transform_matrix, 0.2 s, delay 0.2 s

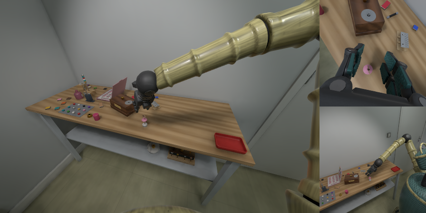R 625 83 133, 54 24 -80, 40 -92 0, 50. Head -2 35. Camera 137 -4 468, 82 -2 -57, -3 -100 0
matrix: 0.737 0.400 0.544 0.625 0.320 -0.917 0.240 0.083 0.595 -0.002 -0.804 0.133; gripper: 0.050
head: -0.030 0.608

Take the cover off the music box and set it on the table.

matrix: 0.746 0.339 0.573 0.691 0.270 -0.941 0.204 0.145 0.608 0.002 -0.794 0.138; gripper: 0.047
